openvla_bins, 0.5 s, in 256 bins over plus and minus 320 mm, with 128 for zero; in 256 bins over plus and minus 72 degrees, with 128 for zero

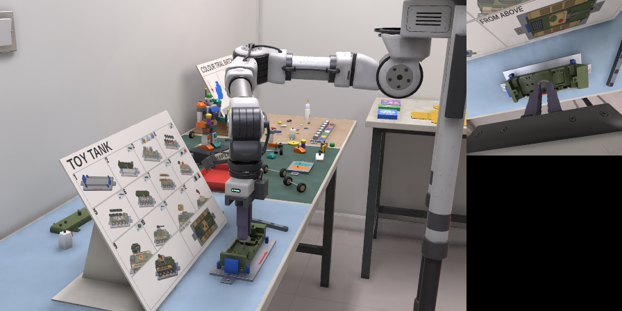R 22 154 1107, -1 96 28, 32 -26 91, 12. Base. Camera 520, 1 -96 -28

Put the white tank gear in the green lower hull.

128 129 128 128 128 128 22 128 128 128
